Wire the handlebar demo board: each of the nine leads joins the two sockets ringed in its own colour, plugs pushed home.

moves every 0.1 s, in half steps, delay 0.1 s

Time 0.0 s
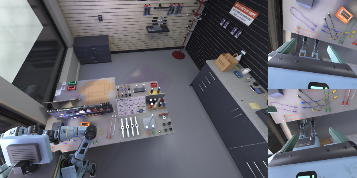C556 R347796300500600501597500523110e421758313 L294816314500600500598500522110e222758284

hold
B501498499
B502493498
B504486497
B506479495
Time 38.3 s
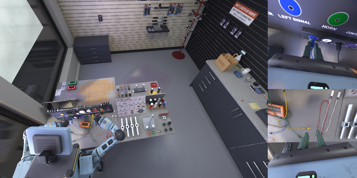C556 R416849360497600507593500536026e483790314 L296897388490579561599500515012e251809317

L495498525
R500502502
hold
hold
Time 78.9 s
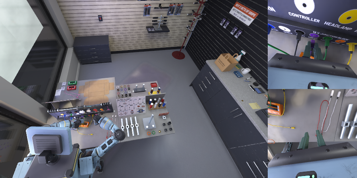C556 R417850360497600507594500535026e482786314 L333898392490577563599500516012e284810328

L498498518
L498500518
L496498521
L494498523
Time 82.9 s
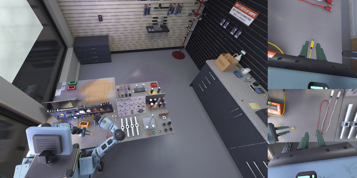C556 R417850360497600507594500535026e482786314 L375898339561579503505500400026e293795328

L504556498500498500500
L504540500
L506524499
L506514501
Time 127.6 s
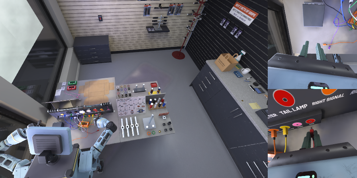C556 R394898400490579561599500516012e456810338 L262850334500600508600500496026e213790269

hold
hold
hold
hold
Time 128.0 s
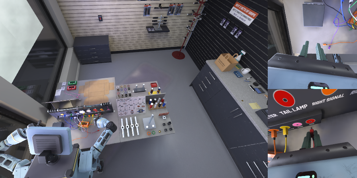C556 R394898400490579561599500516012e456810338 L262850334500600508600500496026e213790269

hold
hold
hold
hold
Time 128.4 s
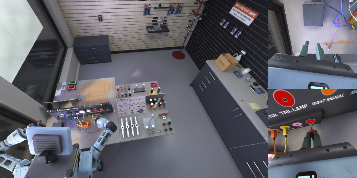C556 R393898400490579561599500516012e456810338 L262850334500600508600500496026e213790269

hold
hold
R501502512502500500500
R500502522504498502500
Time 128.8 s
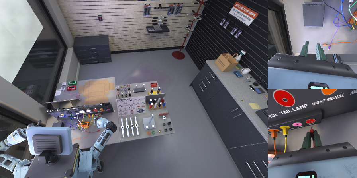C556 R394898401490578561599500516012e456810339 L262850334500600508600500496026e213790269

R500500520
R500500514
R498500514
R496500517
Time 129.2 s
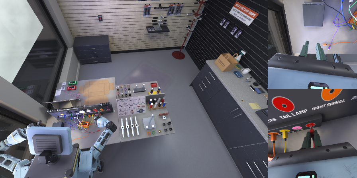C556 R393898405489578562599501517012e454811339 L262850334500600508600500496026e213790269

R496498519
R498498520
R497500526502500500500
R499502526
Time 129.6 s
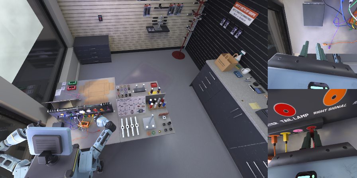C556 R393898407488578562599501517012e453811340 L262850334500600508600500496026e213790269

R499502524
hold
hold
R501502512
R501502506502500500514
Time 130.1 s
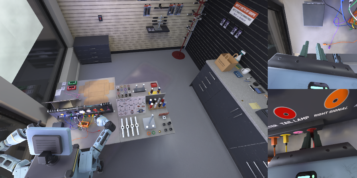C556 R393898408489578562598501517012e452811340 L262850334500600508600500496026e213790269

R501502506
hold
hold
R502496496
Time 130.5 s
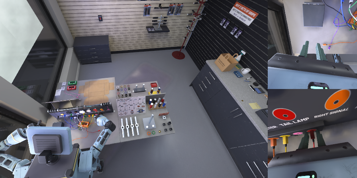C556 R392898409489578562598501517026e452811340 L261850334500600508600500496026e213790269

R504482483
R505466469500502500500
R504448447500512500500
R504440425500526500500e527468487
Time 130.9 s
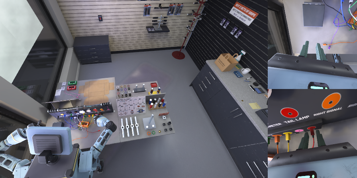C556 R394891402491578562599501514026e457807338 L262850334500600508600500496026e213790269

R502444411498550500500e500478502
R499458401498572498500e466496520
R494472392498590498500e435514533
R492482384498600498500
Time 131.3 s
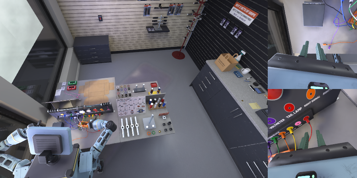C556 R393881378526578557590501457026e452806341 L262850334500600508600500496026e213790269

R491502376498604498500
R488514375498604498500
R488518393498588498500e431544513
R491516418498566498500e447510512
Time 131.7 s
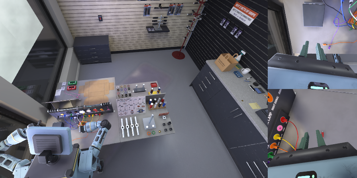C556 R392883357553579531549501413026e436816346 L262850334500600508600500496026e213790269

R503520453498540500500e471492507
R515524486e492484505
R519520504e500480502
R515514504e500484502
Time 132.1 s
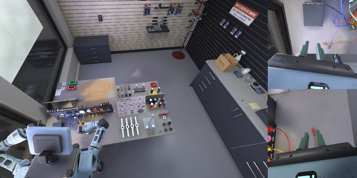C556 R394888351558579521533500406026e432813347 L262850334500600508600500496026e213790269

R506506503e500490500
hold
hold
hold
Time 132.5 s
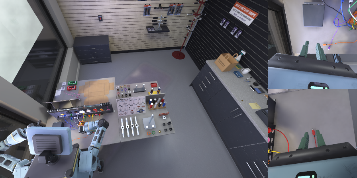C556 R395888352558579521533500406026e432812347 L262850334500600508600500496026e213790269

R502522502
R504548502
R508572503500498498500
R509582505
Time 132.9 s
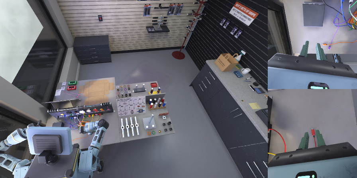C556 R395897352558579521534500406026e431817346 L262850334500600508600500496026e213790269

R509564505500498500500
R506534503
R504512502
R504508500
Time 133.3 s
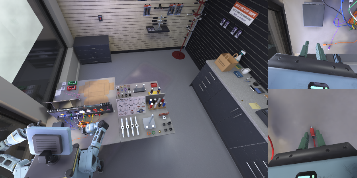C556 R397907353558579521534500406026e430822345 L262850334500600508600500496026e213790269

hold
R502504502
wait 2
R502504500500500500474
hold
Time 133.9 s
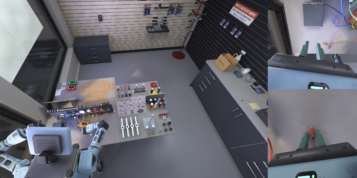C556 R397907353558579522535501406020e430822345 L261850334500600508600500496026e213790269

hold
hold
R502492502498496500500
R501468508498490500500
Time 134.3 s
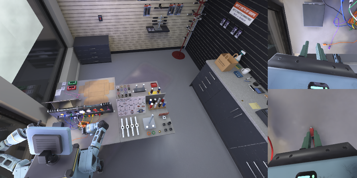C556 R397907353558579522536500407012e431822345 L261850334500600508600500496026e213790269

R510442519500480500500
R531426527500466500500
R558430530500454500500
R578444530500446500500
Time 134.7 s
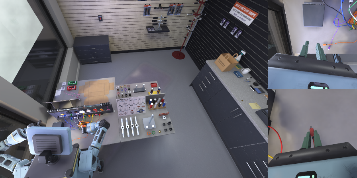C556 R402894358552579533553500415012e442809345 L261850334500600508600500496026e213790269

R574454536500438500500e623452448
R554454551500428502500e631472428
R511454565500426500500e594476440
R460456575502430500500
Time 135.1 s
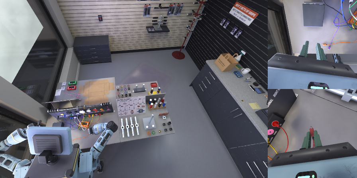C556 R415884367531579553586500449012e466801332 L262850334500600508600500496026e213790269

R424466575500440500500
R409472570500450500500
R411478566500456500500
R421484565500458500500
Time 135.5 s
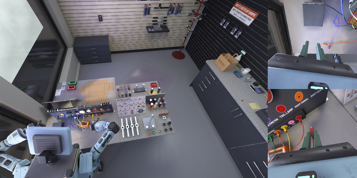C556 R397876384505579561600499493012e461796336 L261850334500600508600500496026e213790269

R438494563500464502500e466488520
R461510563500470502500e473496515
R478516557500480500500
R491508545
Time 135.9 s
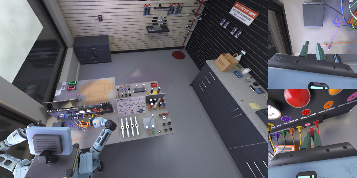C556 R387877396492579561599500514012e454795339 L261850334500600508600500496026e213790269

R495504531500498500500
R498500518
R499500512
R499500510
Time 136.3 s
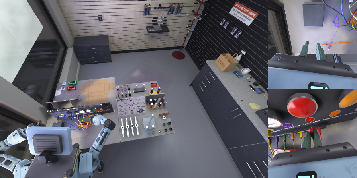C556 R386877402490579560599500516012e452795341 L262850334500600508600500496026e213790269

hold
R500500502
hold
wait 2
R499498510502500502500
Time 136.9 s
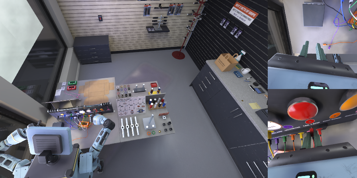C556 R386877403490579560599500516012e452796341 L262850334500600508600500496026e213790269

R498498520
R498498522502500500500
R496498519
R496498519
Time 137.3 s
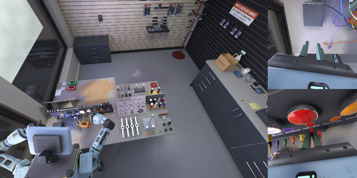C556 R385877407490578561599500516012e450796341 L262850334500600508600500496026e213790269

R496500519
R498500522
R499500526
hold
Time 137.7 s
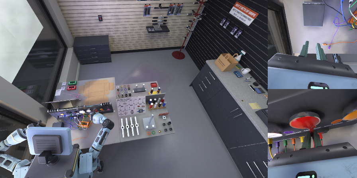C556 R385877409490579560599500516012e448796342 L262850334500600508600500496026e213790269

R500500520
hold
hold
R501500510
R501500506504500500514
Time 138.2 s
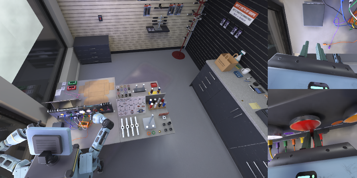C556 R385877409490579560599500517012e448796342 L262850334500600508600500496026e213790269

R500500504
hold
hold
R502496496
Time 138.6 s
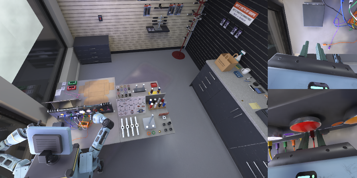C556 R385877410490578561599500517026e449796342 L261850334500600508600500496026e213790269

R502484486
R503468472e521474488
R494452448500494500500e526464483
R480448428500486500500e532460478
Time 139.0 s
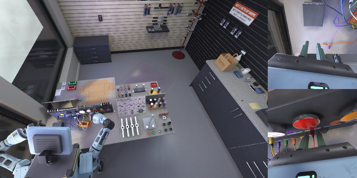C556 R385871404489578562598499518026e452792340 L262850334500600508600500496026e213790269

R453464417500472500500
R426486413498458500500
R410502411498450500500
R404504414500448500500e473496513
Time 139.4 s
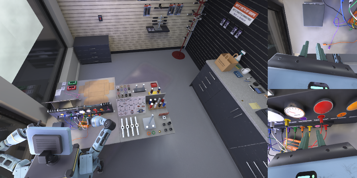C556 R374866388475578557592500540026e453788339 L262850334500600508600500496026e213790269

R404510412500448500500e462496518
R404512412500448502500e456498519
R406514412498448502500e450504520
R408512411500448500500e442504520
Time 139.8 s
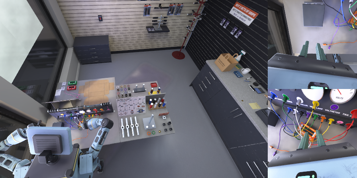C556 R353868369455578544570499572026e444788343 L262850334500600508600500496026e213789269

R410522409500450500500e434508523
R410522411500450500500
R410524411498448500500
R412526411500448500500
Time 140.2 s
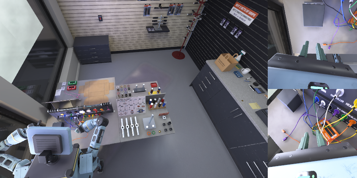C556 R334873349443579524538499592026e428789347 L262850334500600508600500496026e213790269

R414530413500450500500
R414532413500450500500
R416532413498450502500
R420530414498452502500
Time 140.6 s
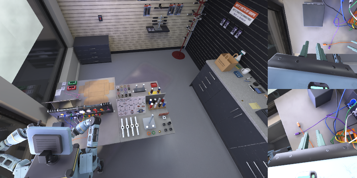C556 R313880327438579498496499600026e405791347 L262850334500600508600500496026e213790269

R434524431500462500500
R450520451500472500500
R465520472500486500500
R475522489500496500500
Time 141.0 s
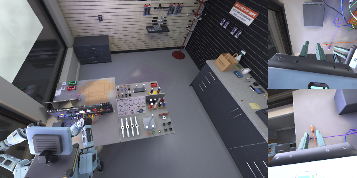C556 R302885316440579485475500597026e387789343 L261850334500600508600500496026e213790269

R481518496
R488512499
hold
hold
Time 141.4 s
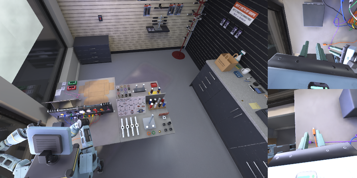C556 R298888315440579484475500597026e384792342 L262850334500600508600500496026e213790269

R500500500
hold
R498502500
R496520500
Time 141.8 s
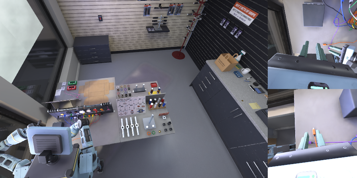C556 R298888315440579485475500597026e384792342 L262850334500600508600500496026e213790269

R494544499
R490570497
R488580499500502500500
R490560497
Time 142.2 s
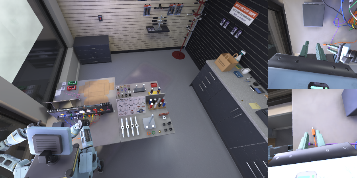C556 R296899315440579484475500597026e382806342 L262850334500600508600500496026e213790269

R492532499
R494514501
R498508498
R498506500
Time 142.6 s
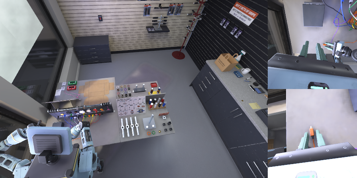C556 R295906314440579485475500597026e381810341 L262850334500600508600500496026e213790269

hold
hold
hold
R500500500500500500474
hold
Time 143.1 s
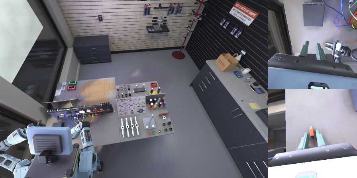C556 R294907314440579485475500597018e381811341 L262850334500600508600500496026e213790269

hold
hold
hold
hold
R502488504500502500500
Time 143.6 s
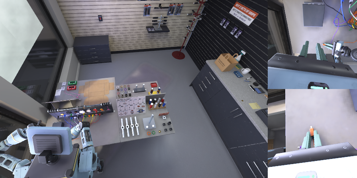C556 R294907314440579485475500597012e381811341 L262850334500600508600500496026e213790269

R507466509500508500500
R524448518502518496500
R548436519501526490500
R574440518500528484500
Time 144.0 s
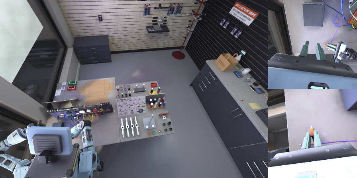C556 R300897318441581493487500599012e389805344 L261850334500600508600500496026e213790269

R598458510500528478500
R611474502499528476500
R615480500499526474500
R617482501497526472500
